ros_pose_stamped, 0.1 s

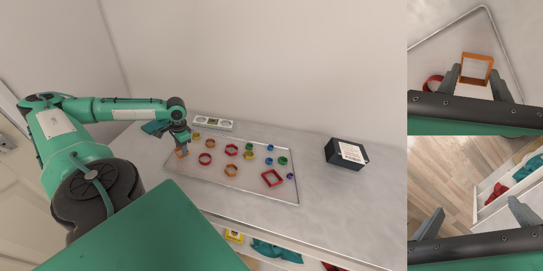R 429 -444 266, 0 0 -100, 0 100 0, 110. L 350 480 61, -1 0 -100, 13 99 0, 51. Base. Head 48 41. Camera 108 63 552, 51 56 -65, 74 -67 0
right_pose: {position: {x: 0.4295, y: -0.4443, z: 0.2656}, orientation: {x: 0.000, y: -1.000, z: 0.000, w: 0.001}}
right_gripper: {position: 0.1100}
left_pose: {position: {x: 0.3495, y: 0.4804, z: 0.0615}, orientation: {x: -0.065, y: -0.998, z: 0.002, w: 0.003}}
left_gripper: {position: 0.0512}
base: {forward: 0.0000, left: 0.0000, turn_left: 0.000}
head: {pan: 0.836, tilt: 0.712}

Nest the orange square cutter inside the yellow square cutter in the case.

right_pose: {position: {x: 0.4298, y: -0.4442, z: 0.2655}, orientation: {x: 0.000, y: -1.000, z: 0.000, w: 0.001}}
left_pose: {position: {x: 0.3845, y: 0.4914, z: 0.0738}, orientation: {x: -0.026, y: -1.000, z: 0.002, w: 0.004}}
left_gripper: {position: 0.0473}
base: {forward: -0.0001, left: -0.0001, turn_left: 0.000}
head: {pan: 0.835, tilt: 0.712}
